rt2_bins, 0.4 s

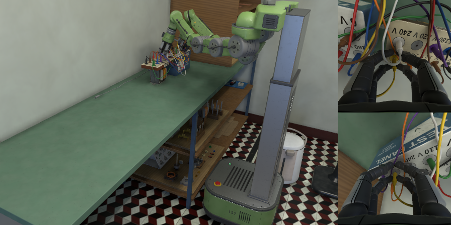R 641 -315 163, 24 -21 -95, 49 87 -7, 3, tips 18 -9 146, 18 10 147, -18 10 146, -18 -10 146. L 690 -103 166, 30 8 -95, -18 98 2, 3, tips 18 10 147, 18 -9 146, -18 -11 147, -18 10 147. Base. Camera -301 1700 742, 41 -80 -44, -88 -47 3

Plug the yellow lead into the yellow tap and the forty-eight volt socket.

0 128 128 128 128 128 128 255 128 131 128 128 124 128 128 153 145 128 103 144 128 128 129 128 128 128 255 128 124 128 128 131 128 128 104 143 128 153 144 128 128 128
